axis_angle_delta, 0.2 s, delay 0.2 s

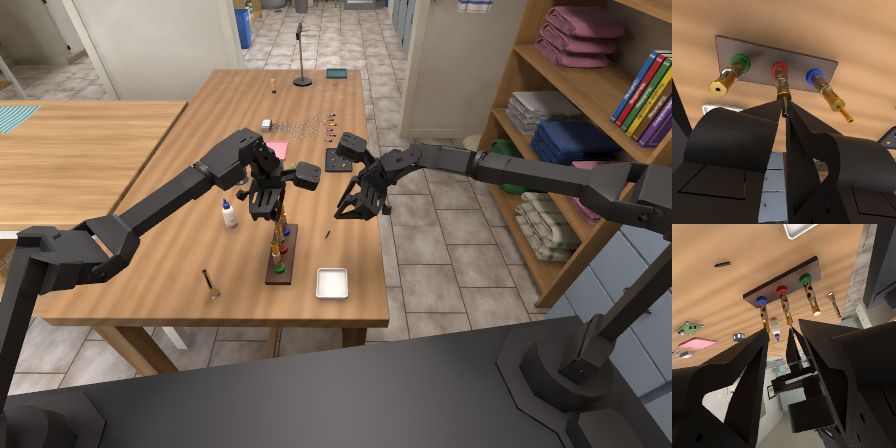R 381 -93 178, 22 65 -72, -93 35 4, 30. L 427 40 130, 8 -11 -99, 97 -20 10, 4. Camera -127 -12 649, 70 -10 -71, -14 -99 0

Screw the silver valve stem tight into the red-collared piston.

right rotation: 0.09 0.51 -0.86 0.1
left position: -0.1 0.2 0.0; rotation: 0.08 -0.10 -0.99 47.4; gripper: 0.0
